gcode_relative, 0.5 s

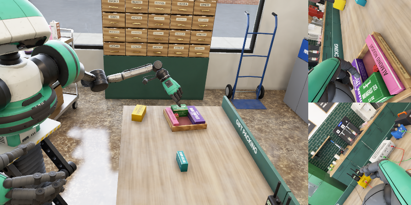R 418 -301 409, 35 93 -10, 93 -36 -10, 96, tips 15 -12 123, 21 106 124, 4 106 125, -13 107 122, -28 104 102. L 423 656 91, 37 34 -86, -66 75 1, 43, tips 15 -7 125, 15 -86 125, 6 -44 74, -10 -40 63, -21 -39 58. Base. Camera 759 -604 769, -31 83 -47, 93 37 5

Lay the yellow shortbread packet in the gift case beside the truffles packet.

T2 G91 G1 X-56.7 Y-31.7 Z6.1 A-0.7 B0.4 C19.7 S45.2
T2 M100 (ring) 0.1 0.1 2.6
